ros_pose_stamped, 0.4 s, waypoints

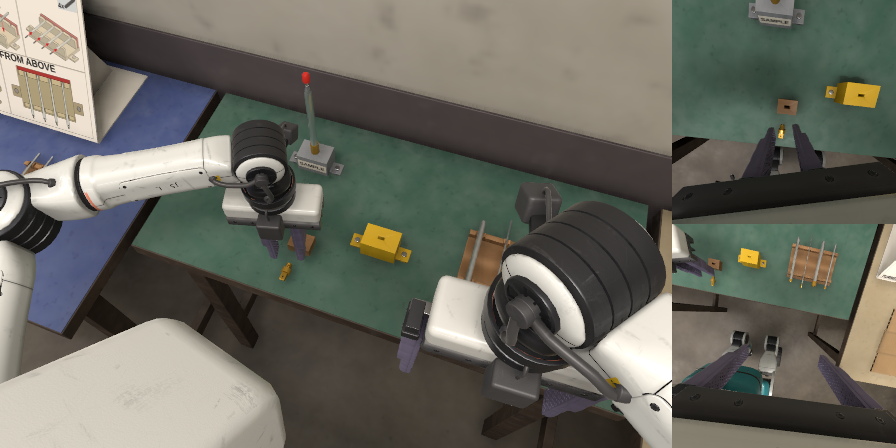R 313 -202 284, 0 0 -100, 0 -100 0, 128. L 484 90 62, 0 0 -100, 21 -98 0, 32. Camera 174 -123 797, 45 18 -87, 31 -95 -4
right_pose: {position: {x: 0.3130, y: -0.2017, z: 0.2843}, orientation: {x: -1.000, y: 0.000, z: 0.000, w: 0.001}}
right_gripper: {position: 0.1280}
left_pose: {position: {x: 0.4836, y: 0.0897, z: 0.0625}, orientation: {x: -0.994, y: -0.106, z: -0.002, w: 0.000}}
left_gripper: {position: 0.0320}

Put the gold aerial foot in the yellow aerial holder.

left_pose: {position: {x: 0.4759, y: 0.0926, z: 0.0561}, orientation: {x: -1.000, y: 0.005, z: -0.003, w: 0.000}}
